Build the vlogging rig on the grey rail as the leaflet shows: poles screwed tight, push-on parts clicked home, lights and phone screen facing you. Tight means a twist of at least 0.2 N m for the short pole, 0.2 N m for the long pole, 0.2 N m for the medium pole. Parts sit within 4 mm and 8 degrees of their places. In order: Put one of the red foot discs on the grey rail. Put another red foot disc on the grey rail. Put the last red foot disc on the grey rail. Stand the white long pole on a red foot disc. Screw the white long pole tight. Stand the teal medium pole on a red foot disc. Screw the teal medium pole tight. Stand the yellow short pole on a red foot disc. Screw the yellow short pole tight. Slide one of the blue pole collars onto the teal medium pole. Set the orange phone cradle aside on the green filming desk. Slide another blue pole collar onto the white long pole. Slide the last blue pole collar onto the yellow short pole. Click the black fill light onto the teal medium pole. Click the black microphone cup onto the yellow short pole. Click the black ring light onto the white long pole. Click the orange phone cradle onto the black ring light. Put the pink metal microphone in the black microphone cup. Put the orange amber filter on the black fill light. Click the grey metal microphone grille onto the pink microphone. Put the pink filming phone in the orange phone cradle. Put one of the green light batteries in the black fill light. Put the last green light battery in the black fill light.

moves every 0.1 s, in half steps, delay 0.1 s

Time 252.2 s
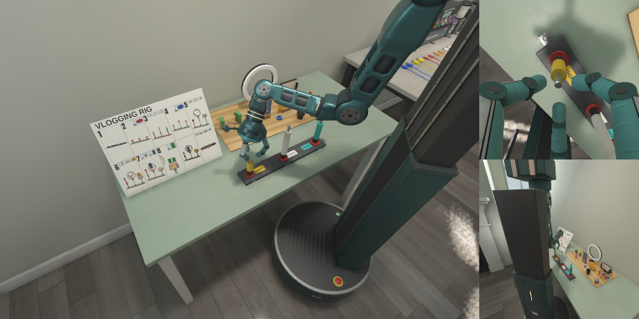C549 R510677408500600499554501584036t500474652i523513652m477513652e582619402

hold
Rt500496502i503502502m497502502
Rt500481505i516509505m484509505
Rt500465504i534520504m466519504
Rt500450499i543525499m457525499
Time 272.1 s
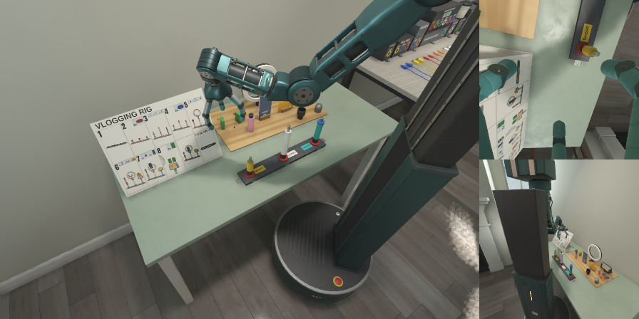C549 R486649426519598495521491403110t500436653i554531653m445532652e544603404

hold
hold
B499500500
B493500498
B483500496
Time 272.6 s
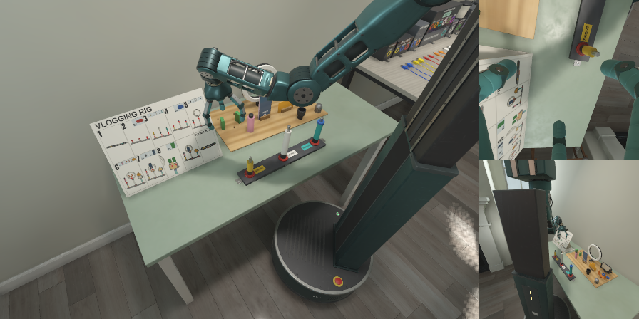C549 R486649426518598494521491403110t500436653i554531653m445532652e544603404

B473500494
R508496499500500502500 B464500492
B456500490
B448501488
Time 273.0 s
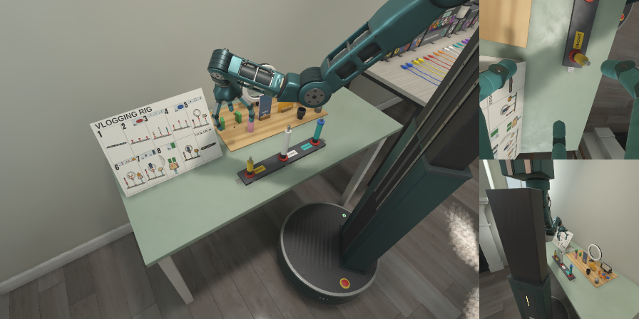C549 R497649425518598494519490402110t500436653i554531653m445532652e554603403

B443501486
R502498500 B439501487
B435501487
B432501486
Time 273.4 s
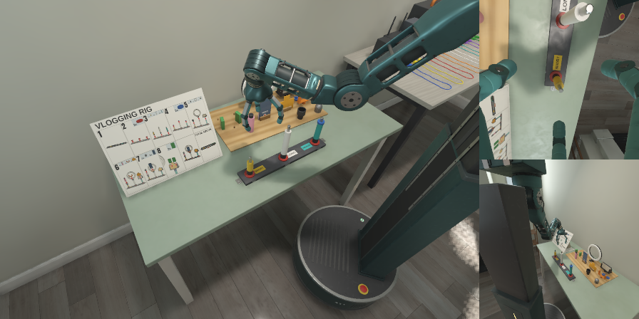C549 R522649424518598493515490402110t500436653i554531653m445532652e579604399

B432501486
B433501486
B436501486
B440501487
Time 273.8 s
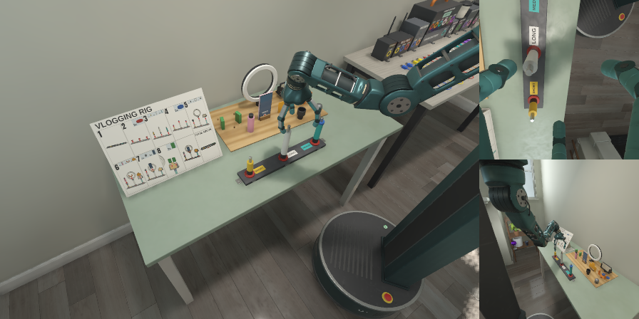C549 R553649420517598493511491401110t500436653i554531653m445532652e608604393

B445501488
B451501490
B459500492
B468500494
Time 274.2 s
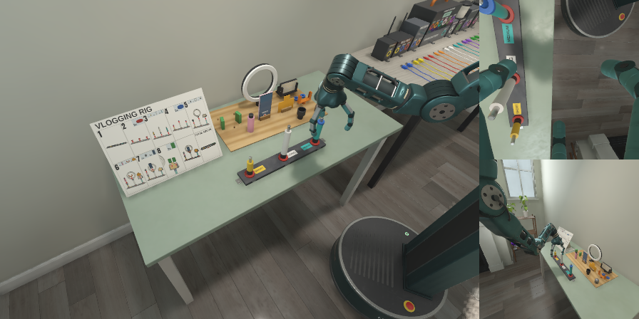C549 R578649416517598492507491401110t500436653i554531653m445532652e632604387

B476500495
B486500496
B496500497
B507500491
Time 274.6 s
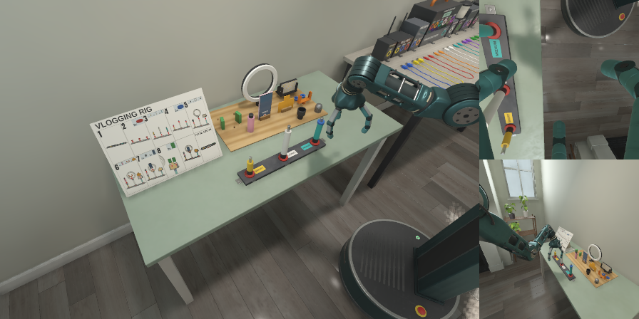C549 R590649414517598492506491401110t500436653i554531653m445532652e643604384

B517500479
B527499465
R495504505 B537499452
B545498443
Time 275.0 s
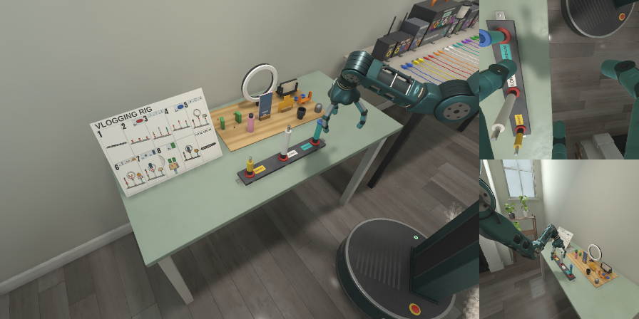C549 R586649426516598491498491400110t500436653i554531653m445532652e635604395

B550497436
R500502504 B555496429
R502500504 B558496427
B559496426
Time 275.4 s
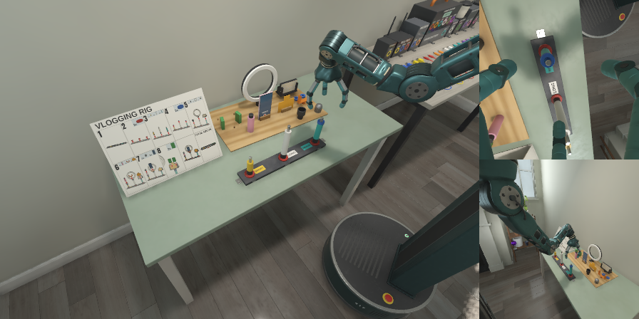C549 R581649456514598488481491402110t500436653i554531653m445532652e625604413

B558496428
B556496430
B551497437
B545497445
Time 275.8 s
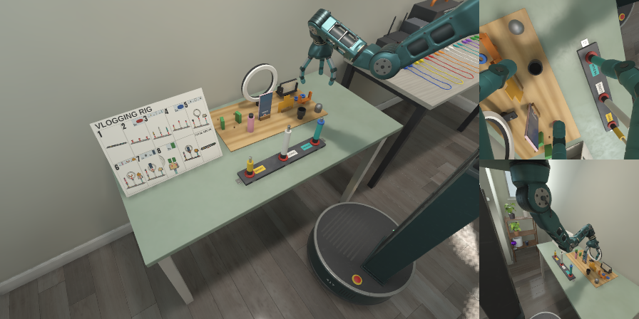C549 R583649495511598485460491409110t500436653i554531653m445532652e617604443

B537498454
B527498466
R501496493 B517499479
B507499492
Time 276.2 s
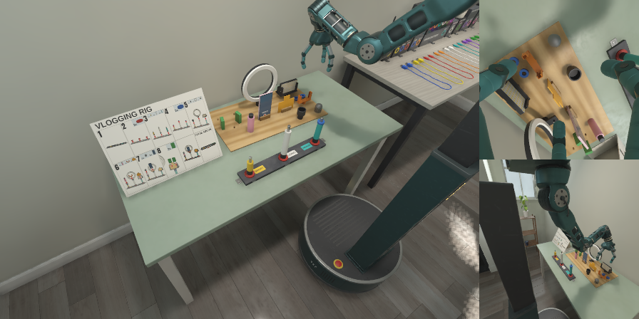C549 R589650520509598483447490416110t500436653i554531653m445532652e615603464

R499496492
hold
hold
hold
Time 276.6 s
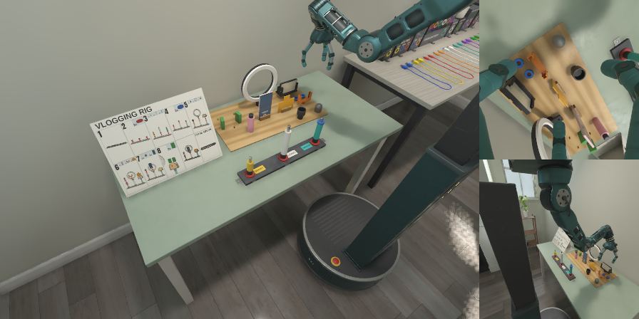C549 R589649521509598483446491417110t500436653i554531653m445532652e614604465

hold
R500504503 B500500500
R500510500e500512500
R500524497e500526500
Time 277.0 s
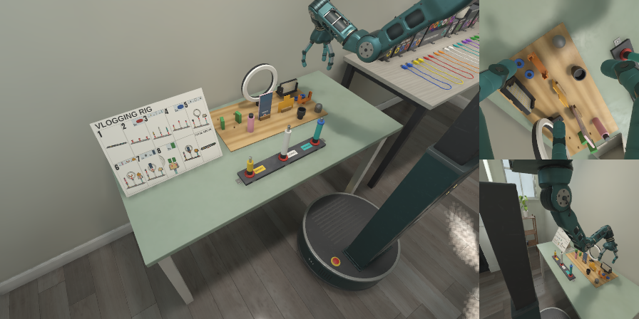C549 R589649522509598483445490417110t500436653i554531653m445532652e614604465

R500536497e500538500
R500546500e501542498
R500554503e501542498
R499548502e500540500
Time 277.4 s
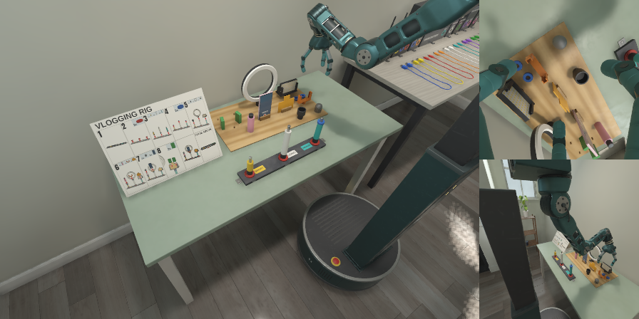C549 R589657521509598483445491417110t500436653i554531653m445532652e614611465

R500540500e500540500
R501538498e500540500
R501536498e500540500
R500538500e500540500
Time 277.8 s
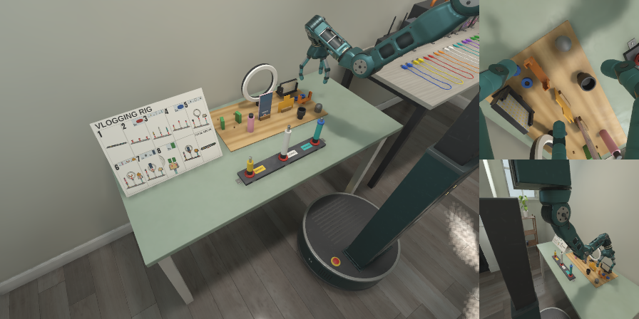C549 R589667522509598483446491417110t500436653i554531653m445532652e614620465

R499540502e500540500
R500540500e500540500
R500536500e500540500
R500538500e500540500
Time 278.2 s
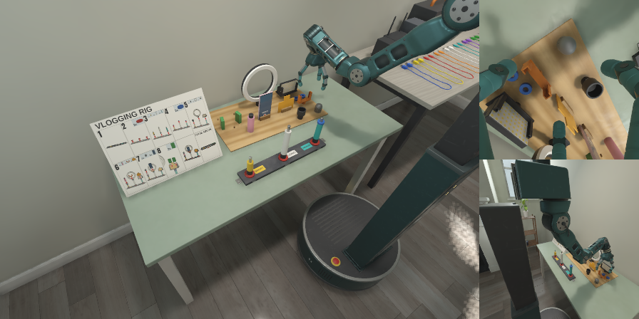C549 R589676522509598483446491417110t500436653i554531653m445532652e614629465

R500536500e499540502
R500528500e499540502
R500514500e499524502
hold
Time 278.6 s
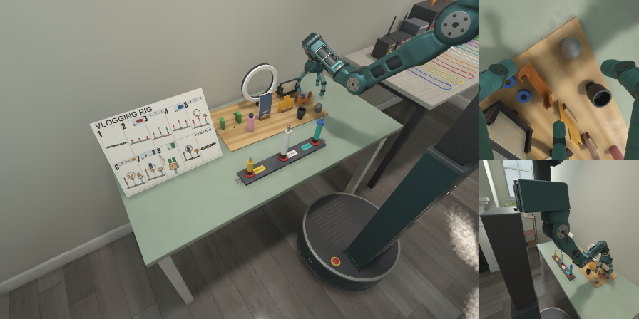C549 R589683521509598483445491417110t500436653i554531653m445532652e614638465

hold
hold
hold
R491500508
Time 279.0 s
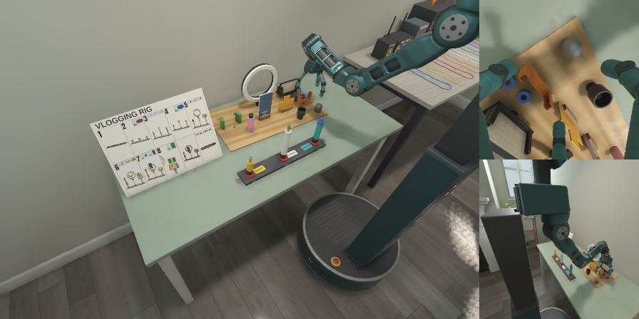C549 R589684521509598483446491417110t500436653i554531653m445532652e614638465

R484500515
R487512512
R493524505
R498518499
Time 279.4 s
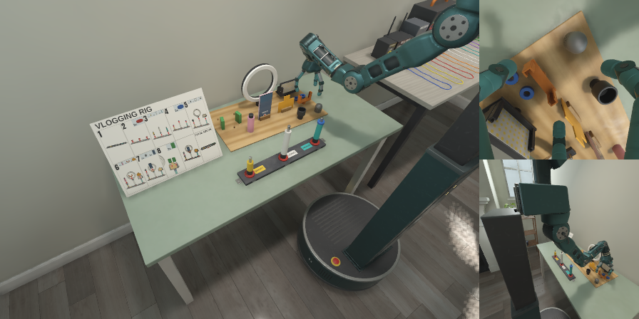C549 R587685524509598483446491417110t500436653i554531653m445532652e612636467

R501506498
hold
hold
R499522502500498500500
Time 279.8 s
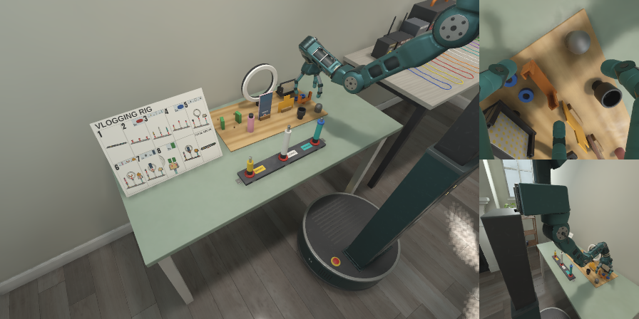C549 R587687524509598483446491417110t500436653i554531653m445532652e613637467

R500542503501496498500
R502542501
R500532500500498500500
hold
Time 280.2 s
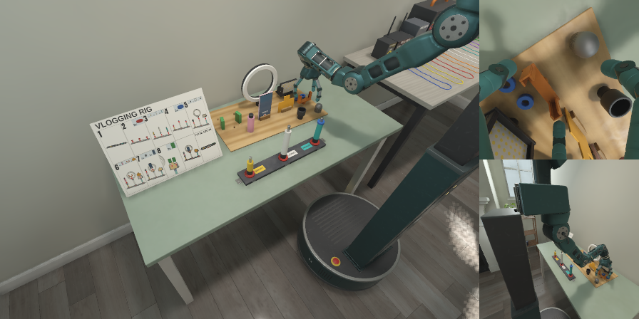C549 R587694524510598484447491416110t500436653i554531653m445532652e613637467

R500504500
hold
Rt500504500i498499500m502499500
Rt500510500i493496500m507496500
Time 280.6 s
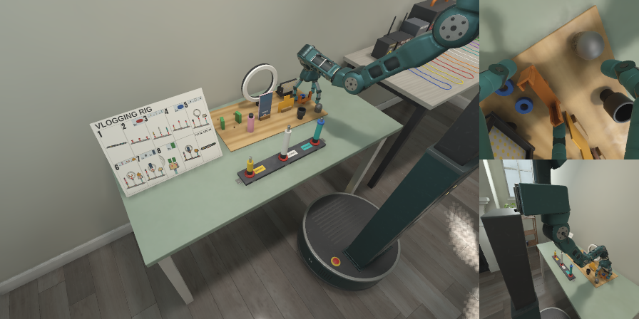C549 R587696524510598484447491415110t500437653i554531653m445532652e613637467

Rt500512500i490494500m510494500
Rt500509500i490494500m510494500
Rt500505500i490494500m510494500
Rt500492500i490494500m499500500
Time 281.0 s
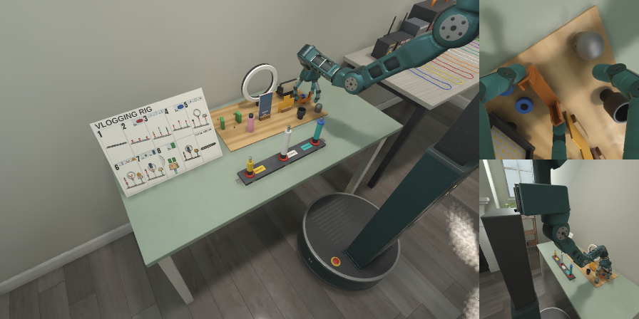C549 R587696524510598484447491415089t500447653i544526653m453527653e613637467

Ri490494500
Rt500508499i491495498m510494499
Rt500531495i473484489m534481491
Rt500546487i458476475m551471476
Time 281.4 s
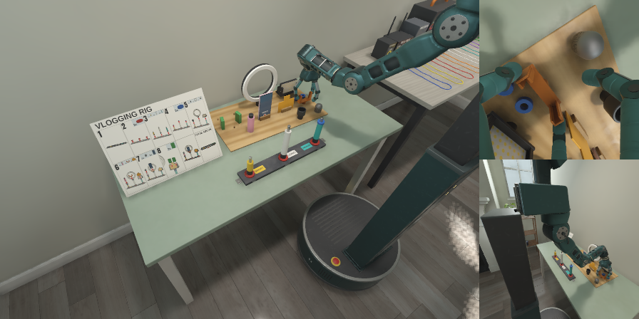C549 R587696524509598484447491415079t500446652i532519652m456526652e613637467

R500498500t500548483i460477472m554469469
R500488500t500550481i476486482m557467465
R500476500t500550480i494497500m557467464
R500470500i505503512m557467465
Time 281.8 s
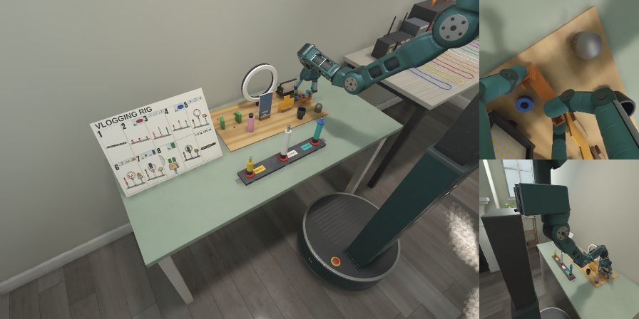C549 R587694524510598484447491415058t500449652i491495626m456525652e613637467

R500472500i506504510
R500482500i501501502
Ri496498495
hold
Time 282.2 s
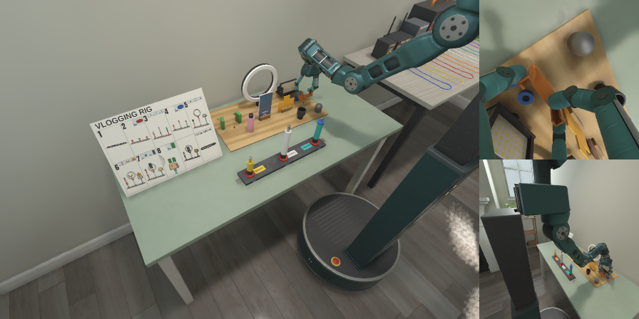C549 R587689524510598484447491415055t500449652i495497636m457525652e613637467

Rt500550481i498499498m557468465
R501498498i501501501m557468465
R513484488500504500500
R527470475499506502500
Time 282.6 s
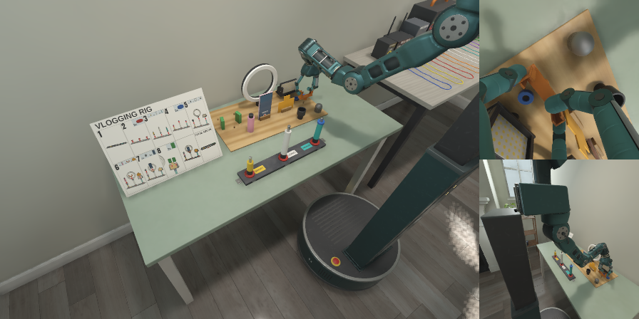C549 R587689524509598484447491416057t500448653i493496633m457525652e613637467

R543458463500506503500
R556454451502506504500
R565466440502504504500
R572482432502502504500
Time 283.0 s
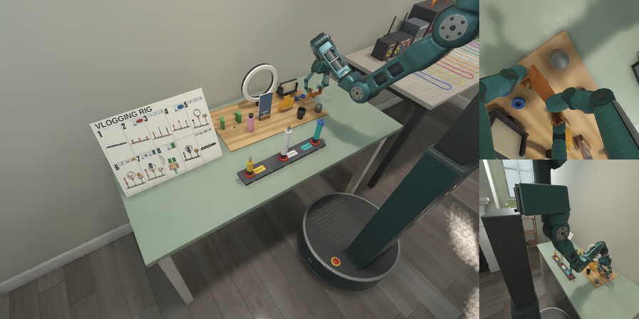C549 R597680515506599485444490418056t500449652i494496633m457525652e619643460

R573496431t500550480m558468465
R573506431500498500500m558468465
R572514430501496498500m558468465
R570518431500496497500m558468465
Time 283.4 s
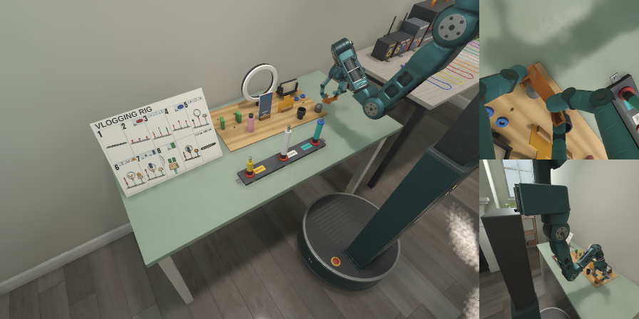C549 R613679499504599486444491418056t500449652i494496633m456525652e631651446

R570524434498496493500m558469465
R566528439498494493500m558469465
R554536449498496493500m558469465
R537540463498496493500m558469465
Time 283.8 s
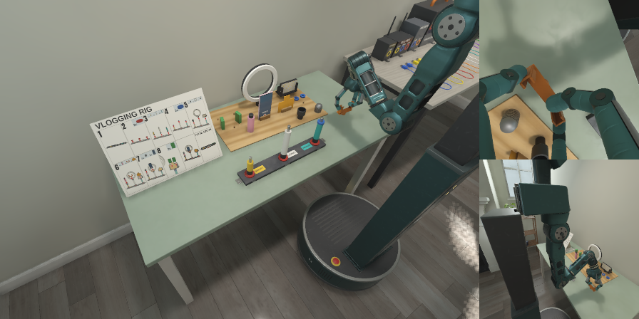C549 R628685485508599486447492416056t500449652i494496633m456525652e643655429

R519540482498498496500m558469465
R507536495m558469465
R500520500m558469465
R500506500m558469465
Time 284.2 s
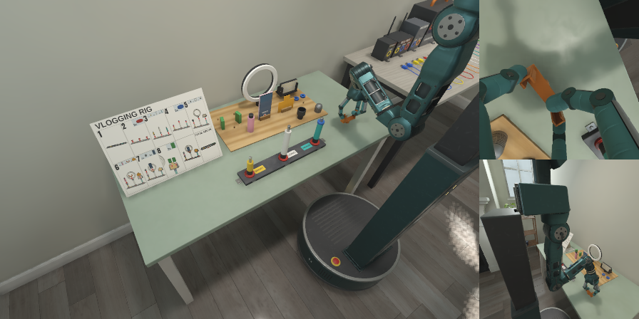C549 R632693481511598485447493415056t500449652i494496633m456525652e648655421

R500500500m558469465
Rm558469465
Rm558469465
R499508502498500499500m559470465
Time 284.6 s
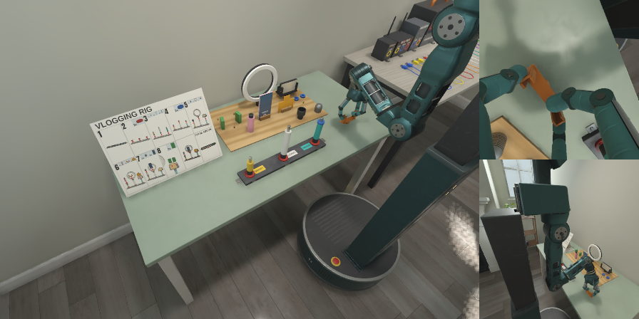C549 R632693481511598485447493415056t500449652i494496633m456525652e648655420

R497514503495500496500m559470465
R497516503m559470465
R499516502m559470465
R500514500m559470465
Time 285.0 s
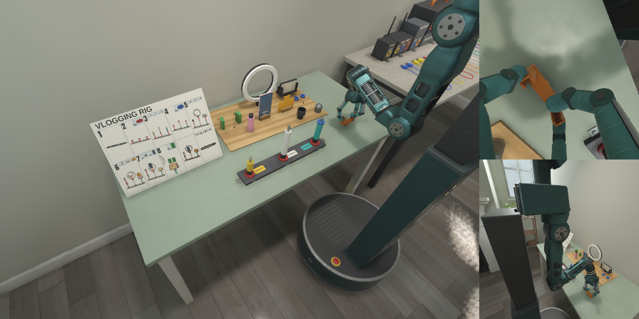C549 R631696482512598483447492415056t500449652i494496633m456525652e647655422

R500512500m559470465
R500508500m559470465
Rm559470465
Rm559470465
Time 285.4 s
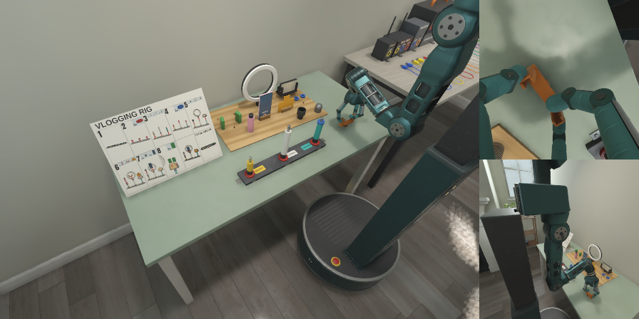C549 R631698482512598483447492415056t500449652i494496633m456525652e648655421

Rm559470465
Rt500539488m548475479
Rt500514498m519491497
Rt500499500m500500501
Rt500499500i501501500m499500500
Rt500499500i502501501m499500500
Rt500499500i503502501m499500500
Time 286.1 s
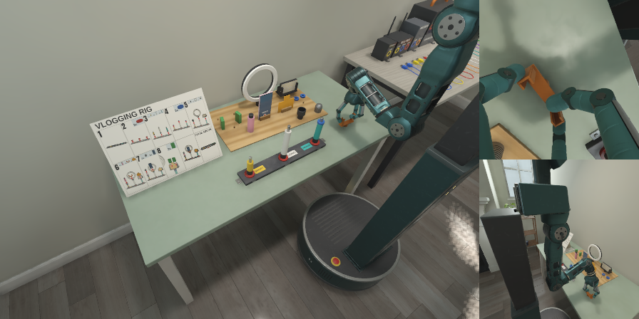C549 R631698482512598483447492415059t500446652i494497634m454527653e648655421

Rt500495500i514508509m497502500
Rt500489500i530518515m491505500
Rt500487500i540523516m488507500
Rt500493500i538522510m493504500
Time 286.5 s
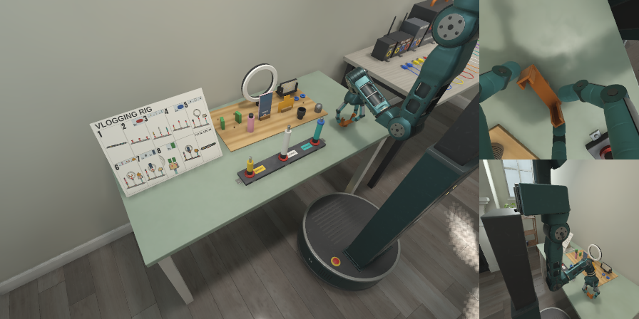C549 R631698482512598483447492415074t500438652i513508645m448530653e648655421

Rt500501500i529517504m499501499
R500500500t500504500i518510501m503498500
Rt500505500m504498500
Rt500504500m504498500
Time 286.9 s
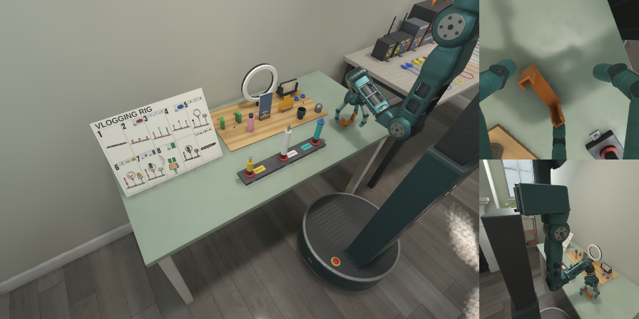C549 R631698482512598483447492415104t500437652i548528652m445532652e648655421

Rt500504500i502501500m504498500
hold
hold
R500486500t500496500i505503500m496502500
R499474502
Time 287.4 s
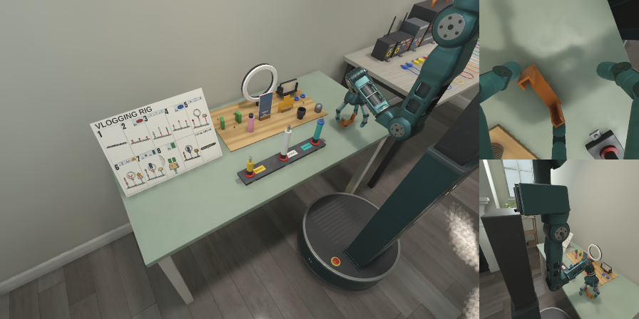C549 R632698482512598483447492415101t500441652i550529652m449529652e648655421

R497468503
R499468502
R499468502
R497470503
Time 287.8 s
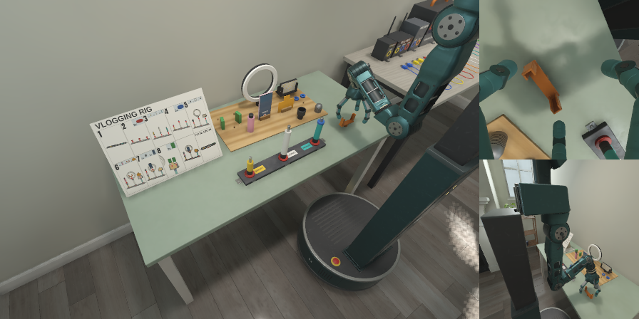C549 R631691482512598483447492415110t500437652i555532652m445532652e647655423

R497470503
R499470502
R499482502
hold
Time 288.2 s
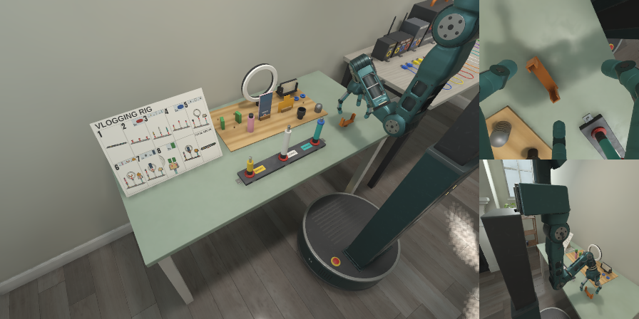C549 R631685483512598483447492415110t500437652i555532652m445532652e645655426

hold
R489500519500496500500t500502500i498499500m502499500
R472500542503490500500
R453502563504486501500
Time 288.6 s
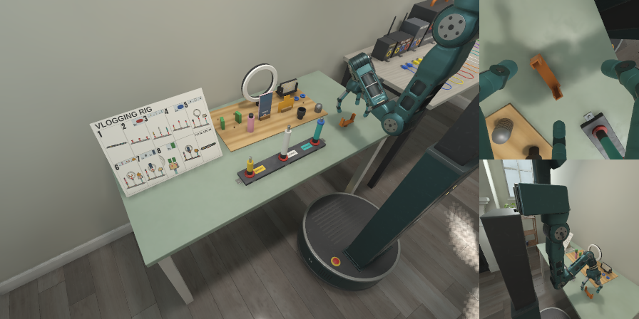C549 R629684486513598484449492414108t500438652i554531652m446531652e644655427

R445502576504482501500
R439500585507480501500
R438500587509480502500
R437502585509480502500
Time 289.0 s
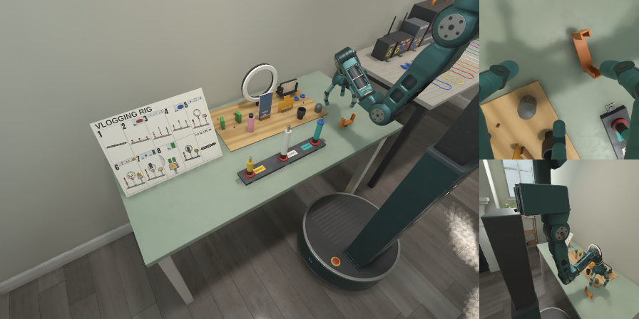C549 R617685503514598489461496408106t500439652i553531652m447531652e636653440

R437502585509480502500
R438502587509480502500
R438502587509480502500
R437504588509480502500
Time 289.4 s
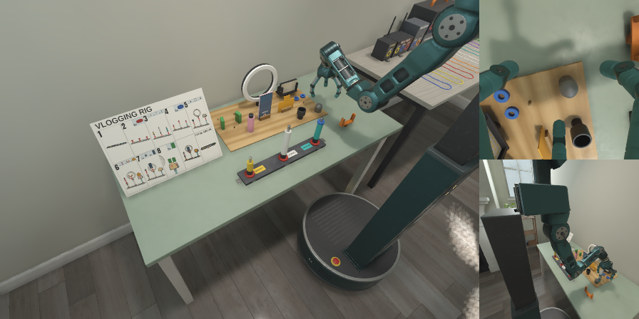C549 R603685522514599497476500403106t500439652i553531652m447531652e627648453

R439508585509480502500
R445518576509480502500
R456526563507484504500
R474530539505490504500
